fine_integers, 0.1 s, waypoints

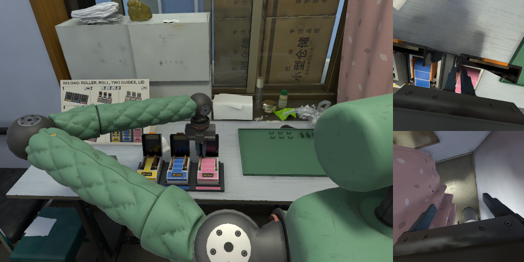R 755 -519 277, 0 0 -100, 0 -100 0, 110. L 593 323 81, 1 0 -100, -1 -100 0, 12. Base. Camera -219 263 726, 83 8 -56, 6 -100 -4
75522,-51898,27709,-31408,-5,34,11000,59297,32311,8148,-31374,157,-89,1178,0,0,0

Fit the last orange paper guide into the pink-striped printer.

75425,-51908,27764,-31410,-4,15,11000,59233,32260,11341,-31350,44,-88,1178,-43,-1,-1
